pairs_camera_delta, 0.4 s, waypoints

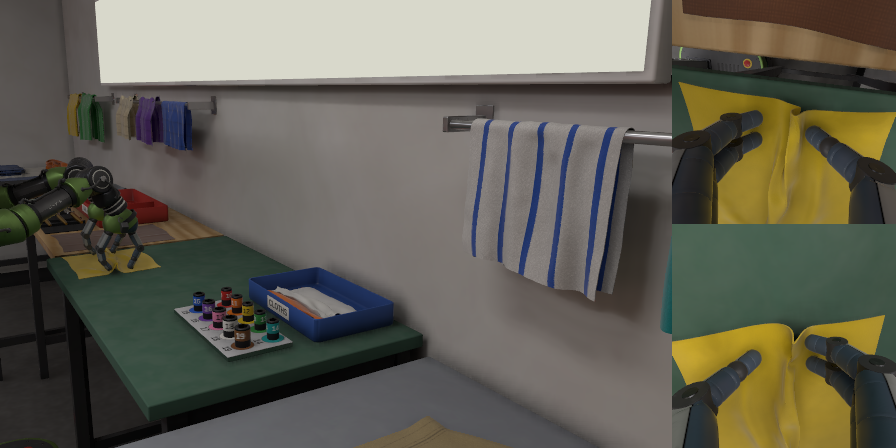R -588 108 1693, -9 98 16, -85 1 -53, 42, tips 0 -31 146, 12 28 146, -12 28 147. L -691 73 1853, -9 98 16, 83 -2 56, 41, tips 0 30 146, 12 -28 147, -12 -28 147. Base. Camera 487, 0 -98 -21

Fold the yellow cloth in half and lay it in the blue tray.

R: position x=-11 y=+2 z=-7 rotation rx=-0.2 ry=-0.1 rz=+0.4 grip=-3 thumb thumb_x=+0 thumb_y=+3 thumb_z=+0 index index_x=+0 index_y=+0 index_z=+0 middle middle_x=+0 middle_y=+0 middle_z=+0 | L: position x=-11 y=+2 z=-7 rotation rx=-0.2 ry=-0.1 rz=+0.3 grip=-3 thumb thumb_x=+0 thumb_y=-3 thumb_z=-1 index index_x=+0 index_y=+0 index_z=+0 middle middle_x=+0 middle_y=+0 middle_z=+0 | base forward=+0 left=+0 turn_left=+0.0
